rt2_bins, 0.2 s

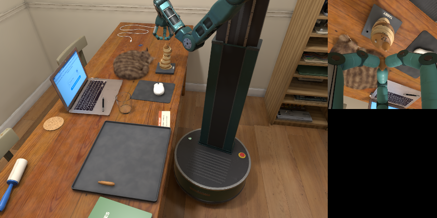R -153 -427 218, 0 0 -100, 96 28 0, 12, tips 0 -14 136, 13 7 136, -13 7 136. Base. Camera 1034 135 827, -67 -33 -67, -42 91 -2

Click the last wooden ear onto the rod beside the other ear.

0 128 128 128 128 128 128 255 128 128 128 128 128 128 128 128 128 108 128 128
